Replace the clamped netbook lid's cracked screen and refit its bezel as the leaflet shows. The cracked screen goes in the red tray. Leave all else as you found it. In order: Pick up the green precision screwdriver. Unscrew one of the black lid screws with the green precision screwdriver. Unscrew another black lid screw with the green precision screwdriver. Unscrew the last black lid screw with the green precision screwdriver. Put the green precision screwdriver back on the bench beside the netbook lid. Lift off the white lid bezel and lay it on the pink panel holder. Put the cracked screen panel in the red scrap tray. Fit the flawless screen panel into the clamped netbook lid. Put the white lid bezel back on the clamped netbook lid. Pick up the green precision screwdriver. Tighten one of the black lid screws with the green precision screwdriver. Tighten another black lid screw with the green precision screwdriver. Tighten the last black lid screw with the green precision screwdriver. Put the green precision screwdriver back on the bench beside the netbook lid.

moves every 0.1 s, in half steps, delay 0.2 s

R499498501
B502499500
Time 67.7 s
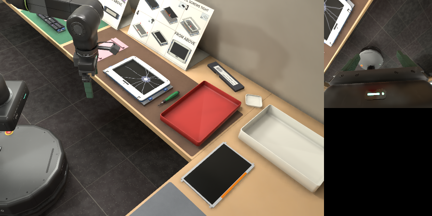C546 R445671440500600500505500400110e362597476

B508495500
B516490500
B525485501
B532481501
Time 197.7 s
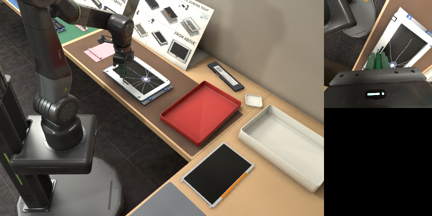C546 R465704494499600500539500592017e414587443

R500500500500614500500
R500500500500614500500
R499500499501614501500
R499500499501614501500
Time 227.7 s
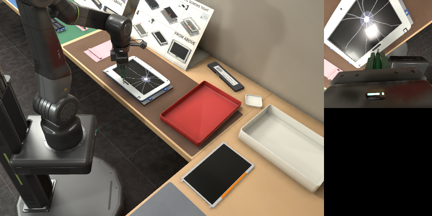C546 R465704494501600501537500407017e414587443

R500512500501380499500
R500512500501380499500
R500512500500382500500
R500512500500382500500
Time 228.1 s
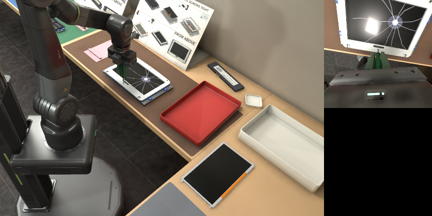C546 R465704494501600502596500471017e414587442

R500512500500382500500
R500512500501382499500
R500512500501380499500
R500512500500380500500
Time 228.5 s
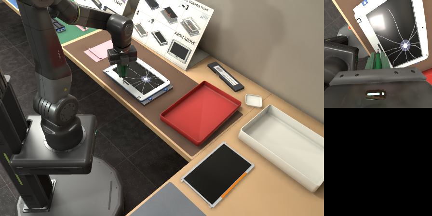C546 R465704494499600501588500547017e415587443

R500512500500382500500
R500512500501382501500
R500512500501382501500
R500512500500382500500
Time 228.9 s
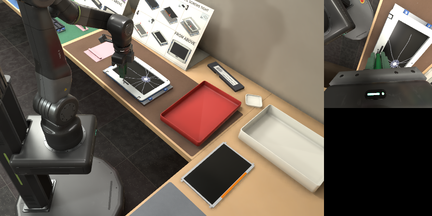C546 R465704494499600500507500600017e415587443

R500512500500390500500
R500512500501430501500
hold
hold
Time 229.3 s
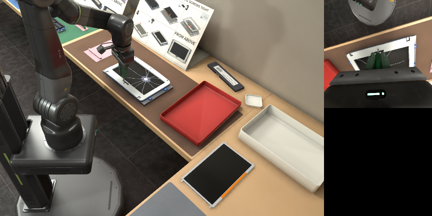C546 R465704494500600499432500574017e415587444

R500512500500498500500
hold
R499510499
R499504499501504501500
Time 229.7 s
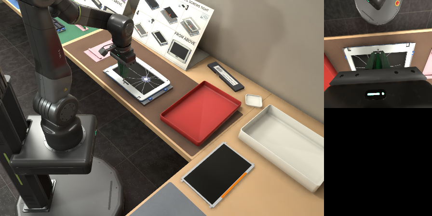C546 R465704494500600499429500570017e415587444

R499496499501518501500
R499494499500556500500
R500496500500592500500
R500500500500608500500
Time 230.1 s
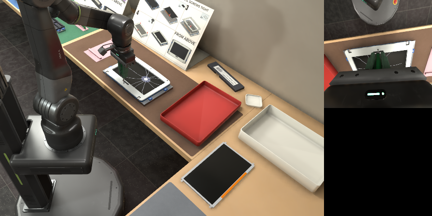C546 R465704493499600500446500584017e414587443

R500500500500614500500
R500500500500614500500
R500500500501614501500
R500500500501614501500
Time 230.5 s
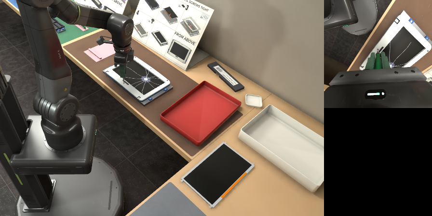C546 R465704494499600501528500596017e414587442

R500500497499614501500
R499500499499612501500
R500500500500612500500
R501500499500614500500
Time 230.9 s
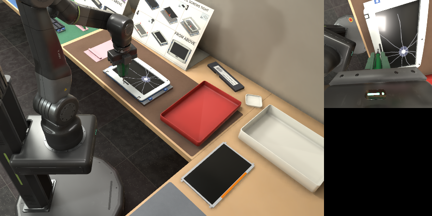C546 R465704494499600501592500540017e414587442

R501500499500614500500
R500500500500614500500
R500500500501614501500
R501500499501614501500
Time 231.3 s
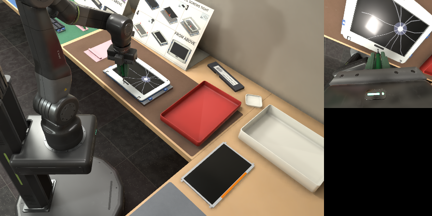C546 R465704494501600501589500455017e414587442

R501500499500614500500
R499500499500612500500
R499500499500612500500
R500498497500614500500
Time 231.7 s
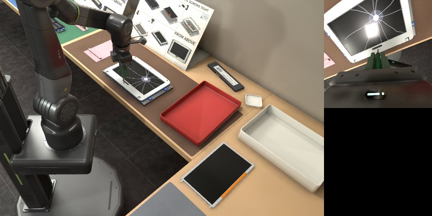C546 R465704494502600500522500403017e414587442

R501498499501614501500
R501500499501614501500
R501500499500614500500
R499500499500614500500
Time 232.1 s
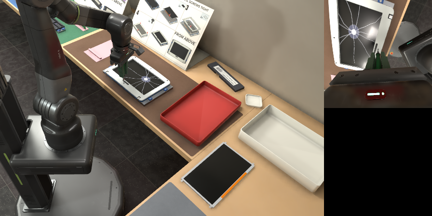C546 R465704494501600500448500414017e414587442

R499500499500612500500
R499500499500612500500
R500500500500608500500
R500506500500574500500
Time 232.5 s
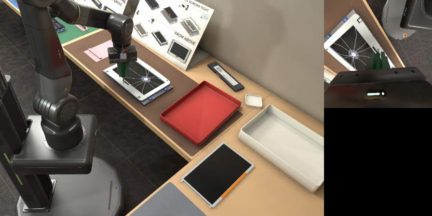C546 R465704494500600499400500496017e415587443

R499512499500534500500
R500510497500512500500
hold
R500512497500500500500
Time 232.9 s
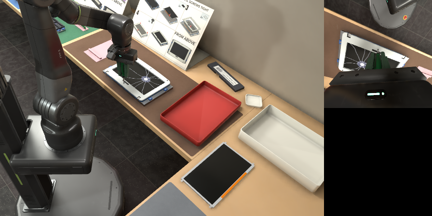C546 R465704494500600499405500531017e415587444

hold
hold
R500512500499450501500
R501512499499400499500
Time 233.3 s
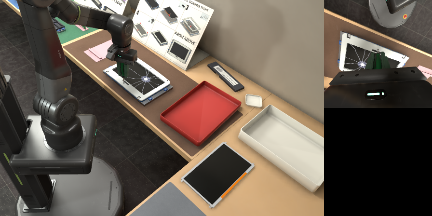C546 R465704494500600500405500532017e415587443

R501512499499384499500
R501512499500382500500
R500512500500380500500
R500512500500382500500
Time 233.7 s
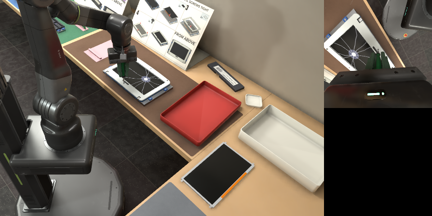C546 R465704494501600499412501453017e415587443

R500512500499382499500
R500512500500380500500
R500512500500380500500
R500512500500382500500
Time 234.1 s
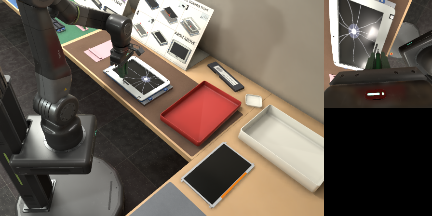C546 R465704494502600500482501402017e414587443

R500512500500382500500
R500512500500382500500
R500512500500382500500
R500512500501382499500
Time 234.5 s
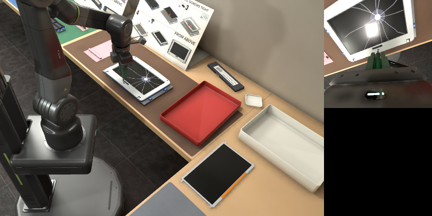C546 R465704494501600501565500424017e414587443

R500512500501382499500
R500512500500380500500
R500512500500380500500
R499512499501382499500
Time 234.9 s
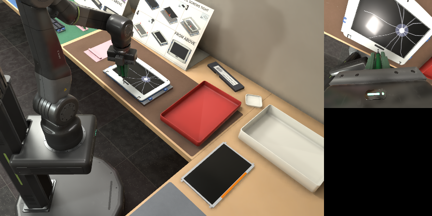C546 R465704494500600501600500504017e414587443

R499512499501382499500
R499512499500382500500
R500512500500382500500
R500512500500382500500
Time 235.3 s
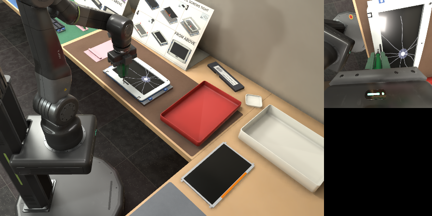C546 R465704494499600501568499573017e414587443

R499512499500380500500
R500512497500380500500
R501512499500382500500
R501512499500390500500
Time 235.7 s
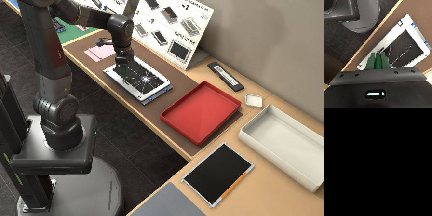C546 R465704494499600500474500596017e415587443

R500512500500432500500
R499512499500476500500
hold
hold
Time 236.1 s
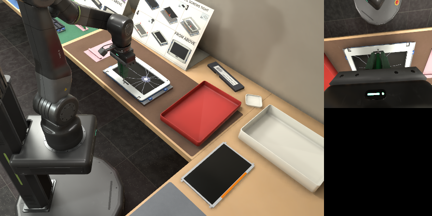C546 R465704494500600499429501571017e415587443

R499504499
R501496499499502501500
R510486496499518501500
R524478494497538497500
R540484490493564496500
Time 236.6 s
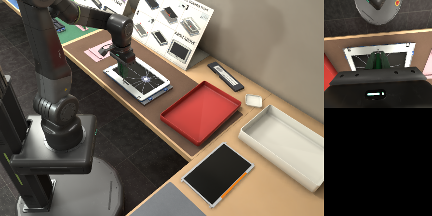C546 R465704493500600499431501573017e415587443

R550494486490588495500
R556498486487600498500
R558500486486604500500
R558502486487604501500
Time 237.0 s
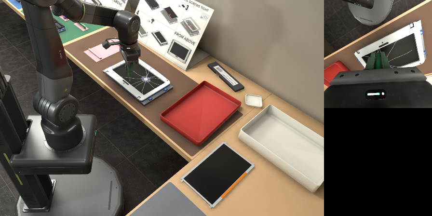C546 R473701491500600495471505595017e417588446

R556500486487604504500
R554500487487606507500
R553500489488606508500
R554500490493606510500
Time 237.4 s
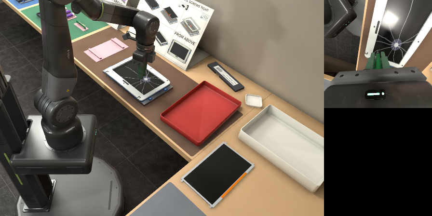C546 R487701488489599488557517581017e431591456

R555498492494604511500
R557498493498604513500
R555500494501604513500
R555502494503602511500
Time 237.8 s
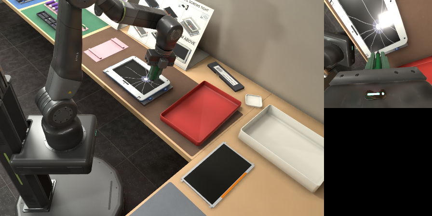C546 R500701487473596498595527513017e444595458

R555504494504596510500
R545514496505576509500
R531526495504552504500
R514534498501526501500
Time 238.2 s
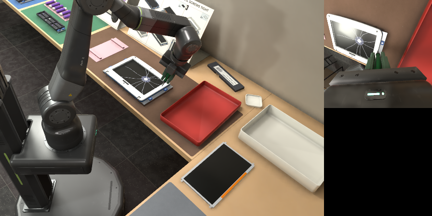C546 R512702485472593522576535446017e453597455

R504534499500508500500
R497530500
R496522501
R496512501501500499500
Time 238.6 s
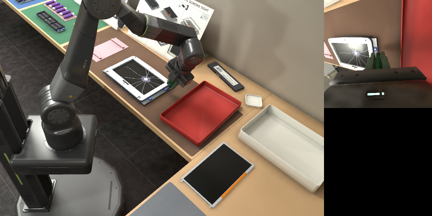C546 R516710485475593528565538434017e457599455

R497506500
hold
hold
R499500499500500500514
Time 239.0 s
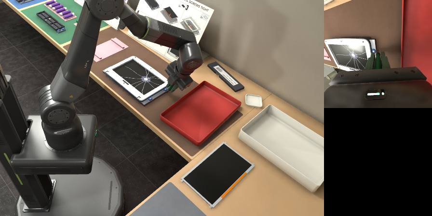C546 R515712486475593528565538434017e458600456

R499500499500500500506
hold
hold
hold
hold
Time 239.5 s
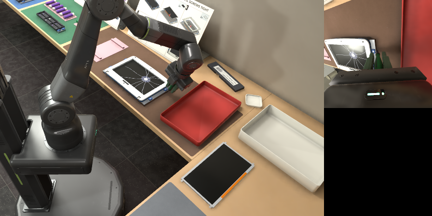C546 R515713486475593528565538434023e458600456

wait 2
R499492499
R502484496
R504476493
R506468492
R506464489
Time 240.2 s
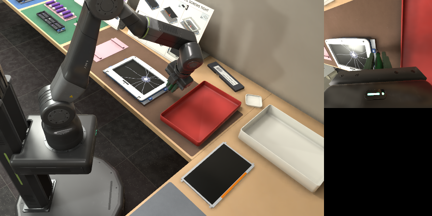C546 R516710485475593528565538434023e457599455

R506466489
R504474493
R502482496
R500490497
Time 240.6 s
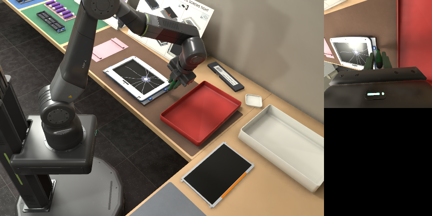C546 R518703483475593528565538434023e455598453

hold
hold
R499500499500500500497
R499500499500500500496
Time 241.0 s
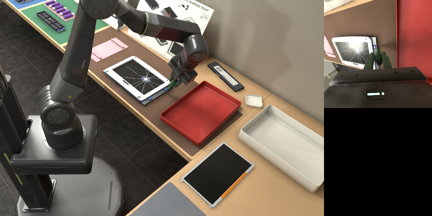C546 R518702483475593528565538434023e455598453

hold
hold
R497498500500500500497
hold
hold
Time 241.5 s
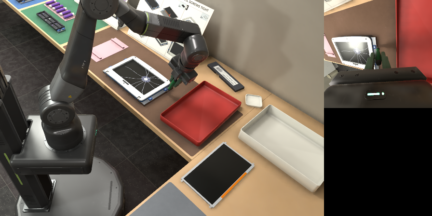C546 R518702483475593528565538434018e455598453

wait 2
R502490496
R502480493497500500500
R499474487489498500500
R493474481479498501500
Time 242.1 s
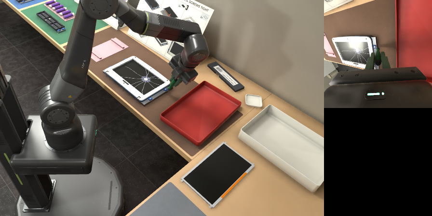C546 R518700482475593528565538434017e455598453

R482484478465496503500
R471496475450494506500
R467504476445492506500
R468508478449492504500
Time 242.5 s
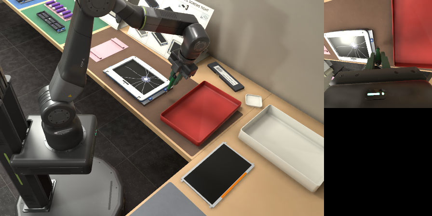C546 R515696477472596502566521428017e452597456

R478518485462496503500
R490526493479498501500
R505534506499498493500
R518538519513500485500
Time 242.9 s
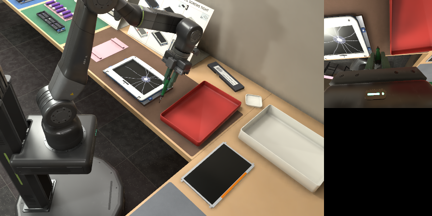C546 R511700474470592474568502427017e453599462

R528544526522500477496
R532548531528500471509
R529548528528500471500
R523548522525500474500
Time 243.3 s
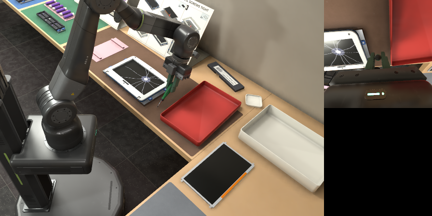C546 R517710480485598486569500427018e454600463

R515542516518500481500
R508534509512500489500
R503522503
R500512500
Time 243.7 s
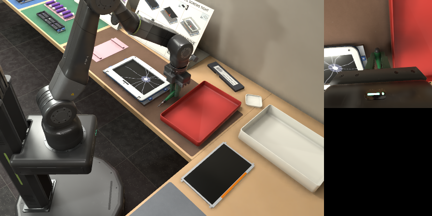C546 R520720484499600500569500428018e455600463

hold
R499500499
hold
hold
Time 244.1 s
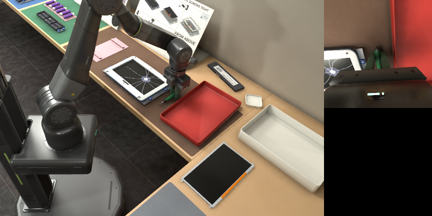C546 R521722484500600500569501428018e456601463

R499500499500500500517
hold
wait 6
R499484499
R497470500500502500500
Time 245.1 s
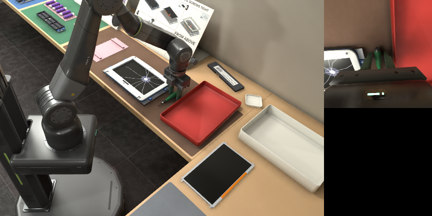C546 R521722484500600500569501428035e456601463

R484458501500512500500
R467454503500526500500
R442458505500548500500
R422470508500568500500
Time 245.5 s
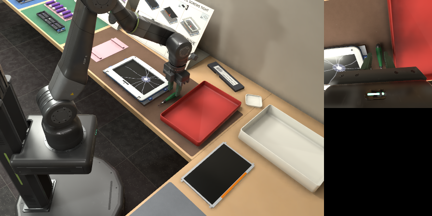C546 R517714484500600500561500421035e449597461

R404482509500582500500
R392492511500592500500
R391496512500596500500
R394498513501594501500
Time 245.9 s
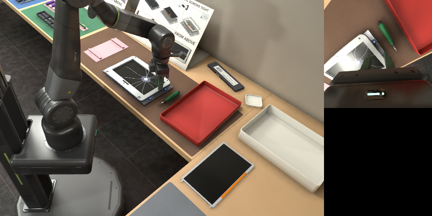C546 R497709487501600500505500400035e433591455

R399502510501586501500
R412506509501576501500
R435512507501558501500
R457514504501538501500
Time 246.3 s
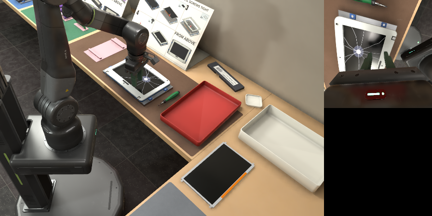C546 R477710489501600500448500415035e423589450

R480514502501520501500
R494510500
R499506499
hold
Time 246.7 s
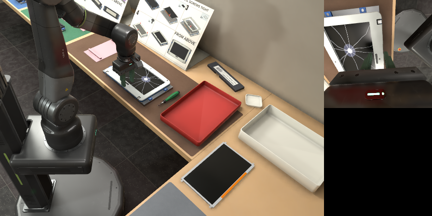C546 R469713490501600500428501430035e419588449

hold
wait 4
R500506500
R500514500
R501516499499500501500
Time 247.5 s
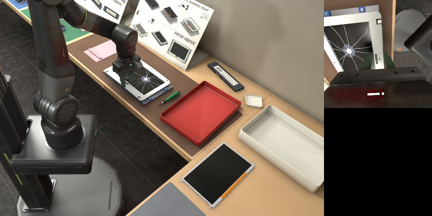C546 R469714490500600501428501430035e420588449

R501512499
hold
hold
R500500500
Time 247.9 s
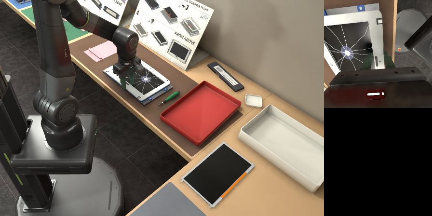C546 R469716490500600500428500430035e422589452

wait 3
R499500499500500500465
hold
R500498497
R500498497
hold
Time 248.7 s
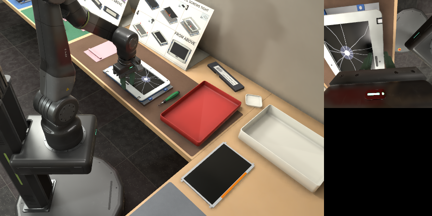C546 R469716490500600500428500430029e422589452

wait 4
R500494497
hold
R500492497
hold
R500490497
hold
R499492499
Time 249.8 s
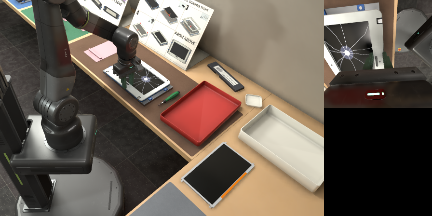C546 R469716490500600500429500430026e421589451

hold
hold
hold
R497490503
R491482508
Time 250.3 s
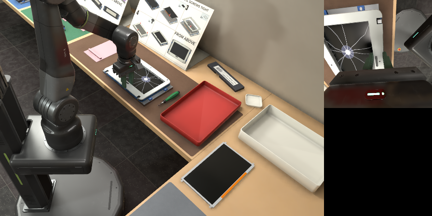C546 R469715490500600500428500430026e421588451

R479478525
R465480544
R447484564
R435490580
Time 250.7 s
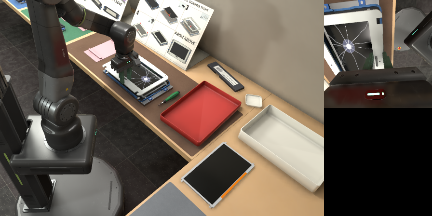C546 R466711494500600500428500430026e419588449

R428496587
R428498590
R428500590
R428500590
